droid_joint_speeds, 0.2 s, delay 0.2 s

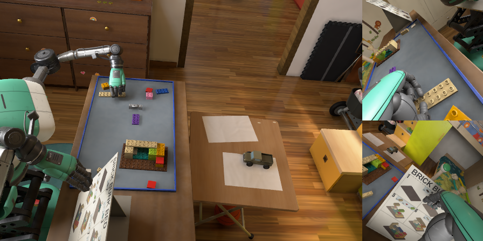R joints 159 62 -68 119 -75 112 -120, 423 -206 1032, 0 0 -100, 100 0 0, 96, tips 15 -12 123, 21 106 124, 4 106 125, -13 107 122, -28 104 102. L joints 106 93 -66 91 128 -98 -80, 467 450 791, -1 0 -100, -9 100 0, 4, tips 17 -32 105, 19 -58 106, 7 -44 72, -9 -40 64, -21 -39 58. Torso joints 27. Base. Camera 648 -717 1821, 10 70 -71, 99 -3 11

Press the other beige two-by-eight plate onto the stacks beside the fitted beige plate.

[0.00, 0.00, 0.00, 0.00, 0.00, 0.00, 0.00, 0.00, 0.000, 0.000, 0.000, 0.000, 0.000, 0.000, 0.000, 0.000, 0.000, 0.000, 0.000, 0.000, 0.000, 0.000, 0.000, 0.04, -0.03, 0.08, -0.02, 0.00, -0.09, 0.07, 1.00, 0.002, -0.007, 0.004, 0.001, 0.008, 0.005, 0.000, 0.000, 0.011, -0.005, -0.002, 0.006, -0.001, -0.001, 0.008, 0.000, 0.000, 0.000, 0.00]
